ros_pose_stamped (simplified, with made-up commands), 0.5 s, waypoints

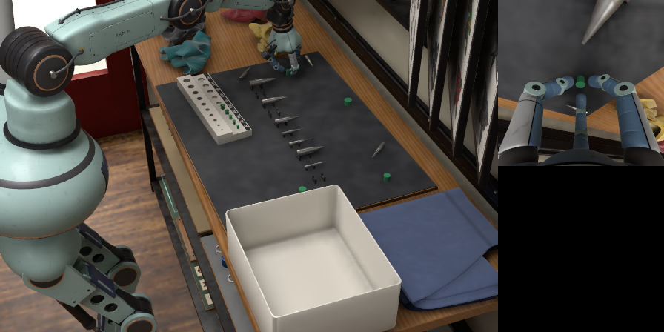R 675 302 32, 18 11 -98, -3 99 11, 27, tips 0 -21 147, 19 11 147, -18 11 146. Base. Camera -45 -1430 1151, 25 74 -62, 94 -34 -3
pose: {position: {x: 0.6746, y: 0.3016, z: 0.0324}, orientation: {x: -0.011, y: 0.995, z: 0.054, w: 0.089}}
gripper: {position: 0.0268}
thumb: {thumb_x: 0.0000, thumb_y: -0.0214, thumb_z: 0.1466}
index: {index_x: 0.0190, index_y: 0.0106, index_z: 0.1471}
middle: {middle_x: -0.0182, middle_y: 0.0107, middle_z: 0.1462}
base: {forward: 0.0000, left: 0.0000, turn_left: 0.000}

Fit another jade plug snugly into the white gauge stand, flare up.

pose: {position: {x: 0.6740, y: 0.3008, z: 0.0318}, orientation: {x: -0.011, y: 0.994, z: 0.054, w: 0.089}}
gripper: {position: 0.0146}
thumb: {thumb_x: 0.0000, thumb_y: -0.0145, thumb_z: 0.1467}
index: {index_x: 0.0124, index_y: 0.0069, index_z: 0.1467}
middle: {middle_x: -0.0135, middle_y: 0.0080, middle_z: 0.1467}
base: {forward: 0.0000, left: -0.0002, turn_left: 0.000}
